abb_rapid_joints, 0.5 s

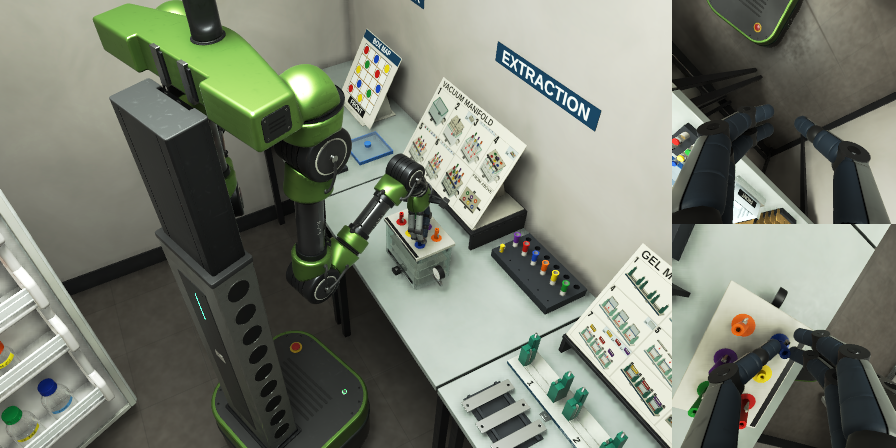R joints 3 -13 133 1 -90 155, 386 -267 990, -13 -25 -96, -94 -29 20, 10, tips 0 -12 146, 12 19 146, -12 11 148. L joints 58 -16 128 -28 -95 -125, 202 482 946, 7 -12 -99, -50 86 -14, 22, tips 0 20 146, 12 -19 146, -12 -18 146. Torso joints 713. Base. Camera -482 -950 2148, 45 54 -71, 72 -69 -7
T_ROB_R: MoveAbsJ [2.6,-13.0,132.9,1.1,-89.9,155.4], vmax, fine, tool0;
T_ROB_R: g_MoveTo 10.2;
T_ROB_R: Set_thumb [0.0,-12.5,146.4];
T_ROB_R: Set_index [11.5,19.1,146.4];
T_ROB_R: Set_middle [-11.5,10.7,147.8];
T_ROB_L: MoveAbsJ [58.1,-15.6,127.7,-28.1,-95.0,-124.7], vmax, fine, tool0;
T_ROB_L: g_MoveTo 22.2;
T_ROB_L: Set_thumb [0.0,20.4,145.8];
T_ROB_L: Set_index [11.5,-19.2,146.2];
T_ROB_L: Set_middle [-11.5,-18.5,146.4];
Set_torso [712.9];
Set_base [0.0,0.0,0.0];

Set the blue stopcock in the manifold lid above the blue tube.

T_ROB_R: MoveAbsJ [2.7,-13.4,132.5,1.1,-89.0,155.2], vmax, fine, tool0;
T_ROB_R: g_MoveTo 0.0;
T_ROB_R: Set_thumb [0.0,-10.7,145.7];
T_ROB_R: Set_index [11.5,19.5,146.5];
T_ROB_R: Set_middle [-11.5,6.9,146.4];
T_ROB_L: g_MoveTo 22.3;
T_ROB_L: Set_index [11.5,-19.3,146.1];
T_ROB_L: Set_middle [-11.5,-18.9,146.0];
